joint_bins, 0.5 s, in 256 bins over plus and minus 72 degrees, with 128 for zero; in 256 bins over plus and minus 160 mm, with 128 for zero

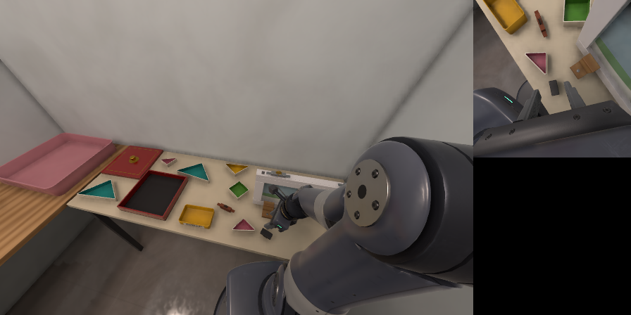R joints 19 8 134 35 38 -103, 300 2 142, 20 30 -93, 83 -56 0, 49. Torso joints 511. Head -3 43. Camera 22 149 742, 73 -4 -68, -5 -100 0

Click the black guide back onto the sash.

127 150 134 162 106 95 113 128 128 128
